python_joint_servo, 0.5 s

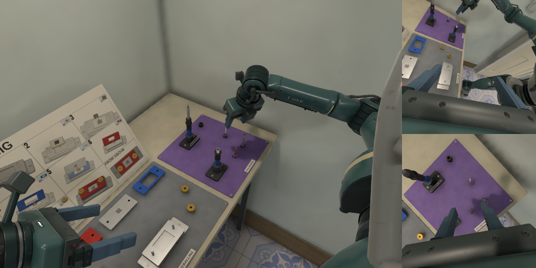R joints 22 72 -16 104 -119 89 -131, 450 -481 141, 28 -17 -94, -52 -85 0, 50. L joints 63 29 -44 92 -68 88 -29, 445 31 283, -27 -79 -55, -94 11 31, 110. Torso joints 398. Base. Camera 196 122 693, 40 -61 -69, -84 -54 0
right.servo_j([0.392, 1.252, -0.273, 1.822, -2.085, 1.555, -2.288])
right.gripper.move(0.050)
left.servo_j([1.092, 0.514, -0.759, 1.601, -1.186, 1.530, -0.512])
left.gripper.move(0.110)
torso.move(0.398)
base.move(0.000, 0.000, 0.000)

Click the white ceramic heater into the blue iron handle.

right.servo_j([0.515, 1.096, -0.388, 1.508, -2.222, 1.448, -2.441])
right.gripper.move(0.029)
